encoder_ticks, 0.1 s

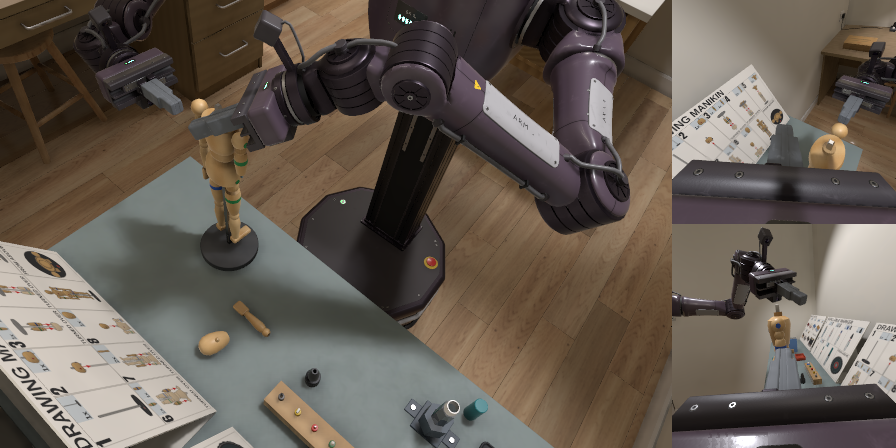R joints 49 68 -63 89 -2 68 72, 540 -202 290, 11 99 13, 99 -11 -1, 0. L joints 79 28 -56 98 -59 -16 79, 594 -74 369, 51 -69 -51, -85 -48 -19, 0. Torso joints 722. Base. Camera 886 287 827, -52 -26 -81, -60 79 13
2606,2826,1336,3058,2020,2817,2869,0,2942,2370,1408,3164,1373,1869,2945,0,722,0,0,2048

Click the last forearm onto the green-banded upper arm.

2700,2886,1344,3170,1916,2673,2912,0,2974,2378,1369,3082,1288,1923,2863,32,722,0,0,2048
